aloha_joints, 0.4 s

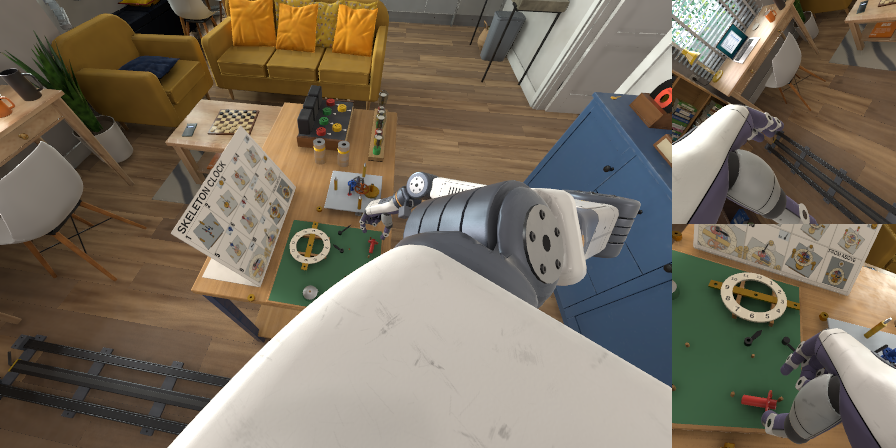R joints -50 53 24 97 96 -41 -38, 280 -481 81, -12 24 -96, 98 20 -7, 29, tips 15 16 124, 15 76 125, 6 44 73, -10 40 65, -21 39 59. L joints 95 43 -68 113 68 -98 64, 539 151 522, 0 0 -100, -100 0 0, 96, tips 15 12 123, 21 -106 124, 4 -106 125, -13 -107 122, -28 -104 102. Torso joints 866. Base. Head -52 55. Camera 95 -57 767, 36 -45 -82, -78 -62 0
[1.652, 0.750, -1.187, 1.966, 1.189, -1.702, 1.113, 1.00, 0.015, 0.012, 0.123, 0.021, -0.106, 0.124, 0.004, -0.106, 0.125, -0.013, -0.107, 0.122, -0.028, -0.104, 0.102, -0.875, 0.920, 0.414, 1.693, 1.678, -0.717, -0.664, 0.30, 0.015, 0.016, 0.124, 0.015, 0.076, 0.125, 0.006, 0.044, 0.073, -0.010, 0.040, 0.065, -0.021, 0.039, 0.059, 0.866, 0.000, 0.000, 0.000, -0.901, 0.959]

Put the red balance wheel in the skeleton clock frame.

[1.652, 0.750, -1.187, 1.967, 1.189, -1.702, 1.113, 1.00, 0.015, 0.012, 0.123, 0.021, -0.106, 0.124, 0.004, -0.106, 0.125, -0.013, -0.107, 0.122, -0.028, -0.104, 0.102, -0.657, 0.917, 0.319, 1.443, 1.909, -1.024, -1.049, 0.30, 0.015, 0.016, 0.124, 0.015, 0.077, 0.125, 0.007, 0.043, 0.075, -0.009, 0.040, 0.066, -0.021, 0.039, 0.060, 0.866, 0.000, 0.000, 0.000, -0.901, 0.959]
